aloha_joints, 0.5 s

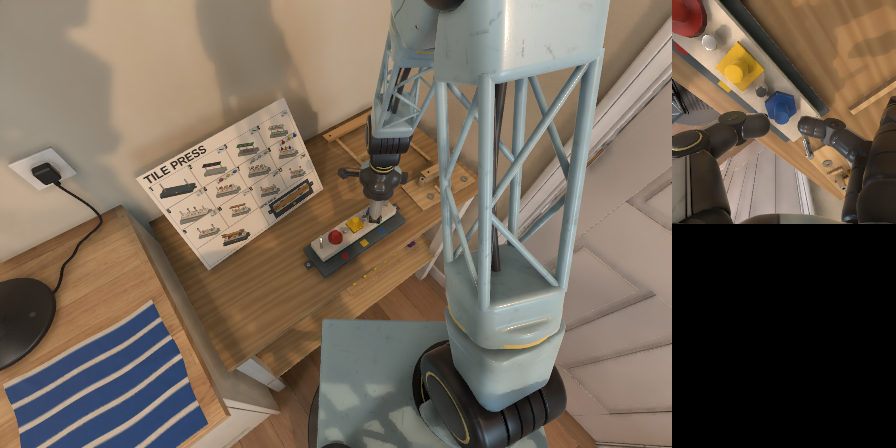R joints -25 26 -12 132 11 19 10, 531 108 893, 6 -1 -100, 99 -12 6, 28, tips 0 -27 157, 30 118 163, 0 25 160, -30 124 158. Torso joints 510. Base. Head 1 59. Camera 8 205 1646, 52 1 -85, 2 -100 0
[-0.428, 0.458, -0.213, 2.308, 0.201, 0.340, 0.168, 0.19, 0.000, -0.027, 0.157, 0.030, 0.118, 0.163, 0.000, 0.025, 0.160, -0.030, 0.124, 0.158, 0.510, 0.000, 0.000, 0.000, 0.022, 1.023]

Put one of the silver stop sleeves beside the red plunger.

[-0.269, 0.453, -0.250, 2.215, 0.215, 0.445, 0.085, 0.19, 0.000, -0.027, 0.158, 0.030, 0.123, 0.158, 0.000, 0.025, 0.160, -0.030, 0.125, 0.157, 0.510, 0.000, 0.000, 0.000, 0.022, 1.025]
